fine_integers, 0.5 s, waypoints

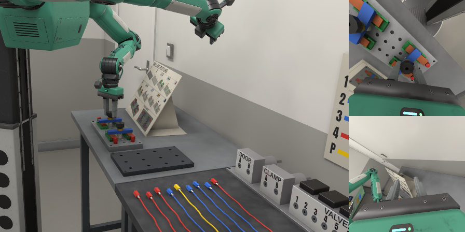R 630 41 449, -3 88 -48, 83 -25 -51, 40. L 226 194 80, 0 0 -100, -91 42 0, 35. Base. Camera 727 -1286 549, -14 95 -29, 98 16 6
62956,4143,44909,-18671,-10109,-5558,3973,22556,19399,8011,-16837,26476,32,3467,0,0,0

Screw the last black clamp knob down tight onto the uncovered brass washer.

62976,4115,44898,-18666,-10107,-5555,3973,22554,19392,7948,-545,31458,50,2350,-2,-1,-3
